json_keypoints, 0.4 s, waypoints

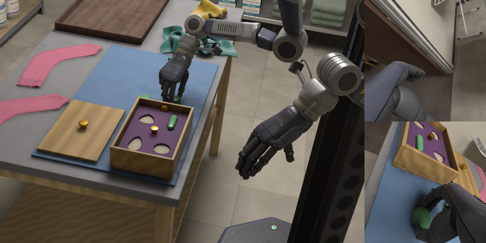R 332 -317 27, 0 0 -100, 83 55 0, 36, tips 15 22 124, 23 73 125, 7 73 125, -10 41 64, -21 40 58. L 397 334 284, 0 0 -100, -100 0 0, 96, tips 15 12 123, 21 -106 124, 4 -106 125, -13 -107 122, -28 -104 102. Base. Camera 961 1121 1025, -34 -75 -57, -93 36 8
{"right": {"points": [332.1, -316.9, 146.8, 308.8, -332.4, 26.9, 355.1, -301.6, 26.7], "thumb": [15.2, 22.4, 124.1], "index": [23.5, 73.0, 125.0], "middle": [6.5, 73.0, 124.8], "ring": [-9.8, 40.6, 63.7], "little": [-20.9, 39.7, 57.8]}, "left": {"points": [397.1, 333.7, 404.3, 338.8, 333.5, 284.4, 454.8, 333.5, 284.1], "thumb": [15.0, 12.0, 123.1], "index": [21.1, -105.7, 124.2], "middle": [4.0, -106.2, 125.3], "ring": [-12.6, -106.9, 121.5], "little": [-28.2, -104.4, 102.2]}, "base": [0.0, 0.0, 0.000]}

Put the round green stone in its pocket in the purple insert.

{"right": {"points": [332.6, -316.4, 151.2, 315.5, -327.8, 31.2, 349.3, -305.3, 31.1], "thumb": [16.0, 39.0, 120.1], "index": [22.5, 64.4, 123.8], "middle": [5.5, 65.0, 122.9], "ring": [-9.8, 40.5, 59.1], "little": [-20.5, 40.0, 54.0]}, "left": {"points": [397.1, 333.7, 404.3, 338.9, 333.5, 284.4, 454.9, 333.6, 284.3]}, "base": [0.1, 0.0, 0.000]}
